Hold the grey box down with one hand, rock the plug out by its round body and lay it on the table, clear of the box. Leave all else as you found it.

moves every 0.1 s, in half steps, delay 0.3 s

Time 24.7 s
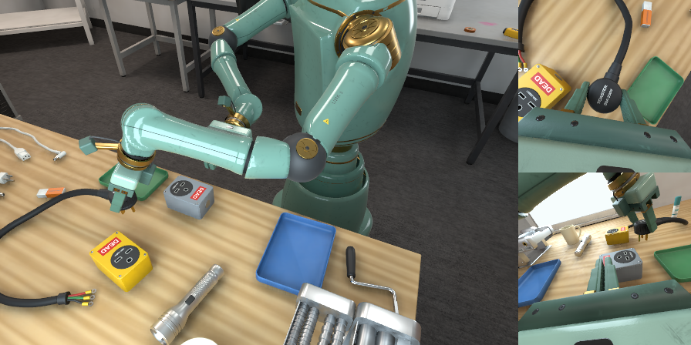C542 R473628400460516410409500541004e471598516 L425639373456590500501501600054e521598367

hold
hold
hold
L500500500499498497500
hold
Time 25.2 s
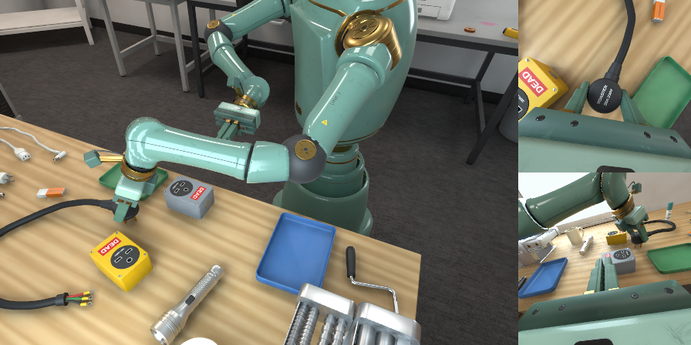C542 R477624407459516410409500541004e469597520 L425644373456590499499501600054e521599367

L500502500
L501506498
L503508499
L502498501
hold
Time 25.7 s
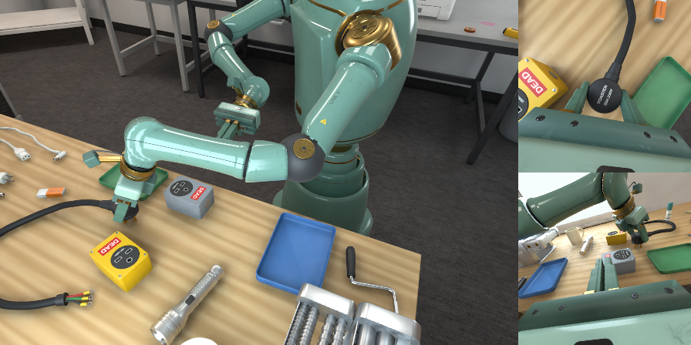C542 R477624407459516410409500541004e469597520 L424644373456590499498501600054e521599367

hold
hold
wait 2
L501498498500500500532
hold
hold
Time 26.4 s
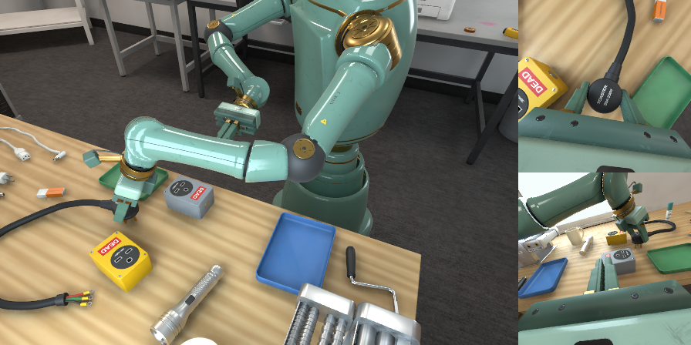C542 R477624407459516410409500541004e469597520 L424644373456590498498501600054e521599367

hold
L506486501
L515464501
R502498501 L529440501
L544424502
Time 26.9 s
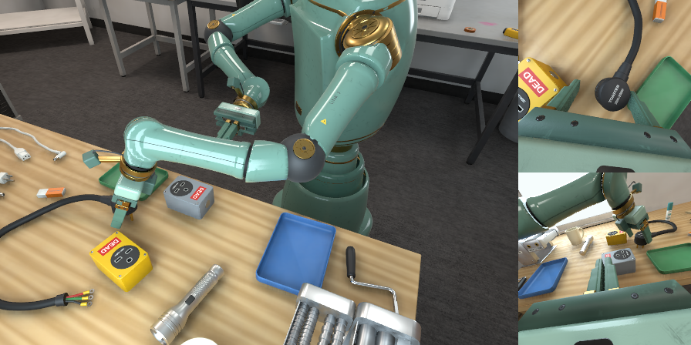C542 R477624407459516410409500541004e469597520 L425643373457590498498501600086e521598367

L550424503
L547438504
L532462503
L515484501
hold
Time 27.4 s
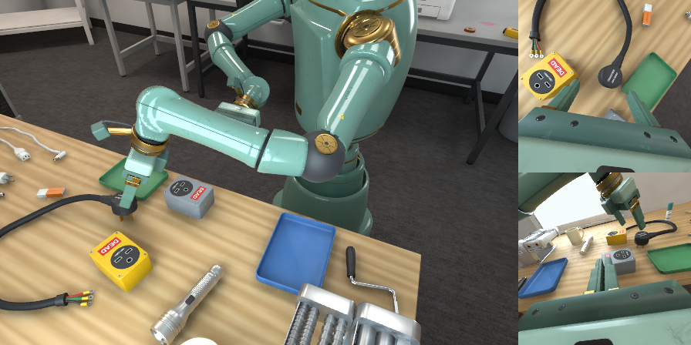C542 R477624407459516410409500541004e469597520 L435625373456590498498501600086e529590359

hold
hold
hold
hold
hold
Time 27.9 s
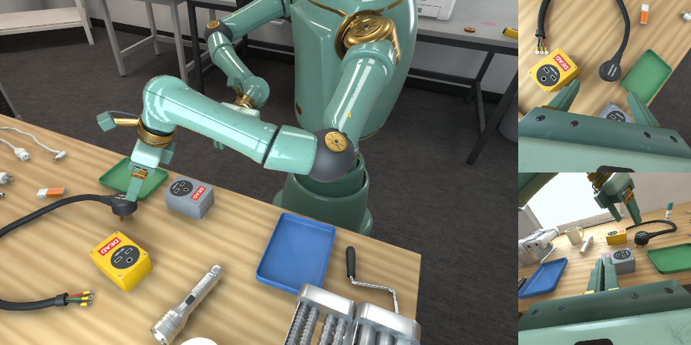C542 R477624407459516410409500541004e469597520 L437623373456590499498501600086e530589358

hold
hold
hold
hold
hold
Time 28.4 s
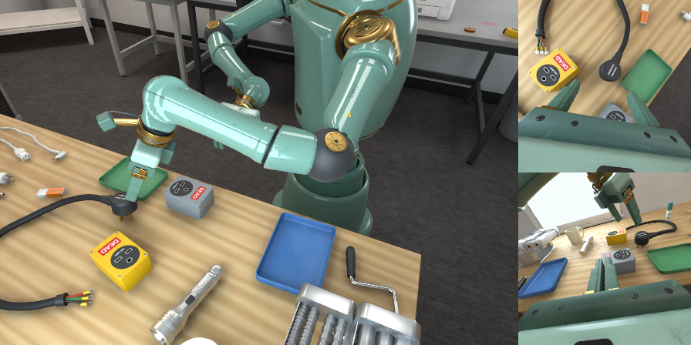C542 R477624407459516410409500541004e469597520 L437623373456590499498501600086e530589358

done
